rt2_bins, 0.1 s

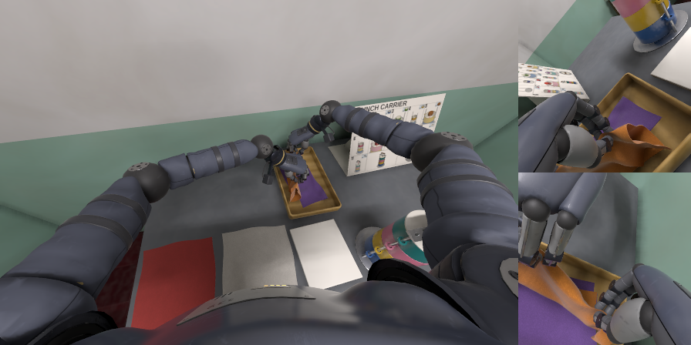R 593 -250 92, -3 -13 -99, 20 97 -13, 0, tips 16 41 123, 20 55 125, 4 55 125, -12 49 122, -28 51 109. L 459 -205 101, 5 -18 -98, 20 97 -17, 0, tips 15 -46 122, 21 -58 125, 4 -57 124, -12 -55 122, -28 -57 109. Base. Head -9 54. Camera 122 -11 658, 58 -9 -81, -15 -99 0

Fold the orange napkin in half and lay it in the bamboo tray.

0 128 125 126 126 128 127 255 128 128 128 128 128 128 128 128 128 128 128 128 128 128 128 128 125 126 126 128 129 255 128 128 128 128 128 128 128 128 128 128 128 128 128 128 128 128 128 128 128 128
